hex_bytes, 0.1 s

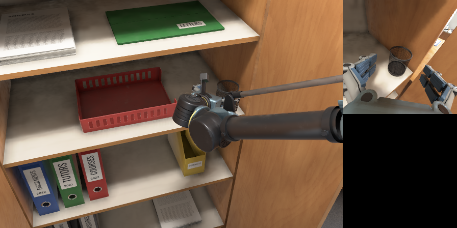R 171 699 934, 48 37 79, 85 0 -52, 120. Camera 1638, 0 64 77, 100 0 0

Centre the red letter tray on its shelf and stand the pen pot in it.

7E97E086D76C80083D00C
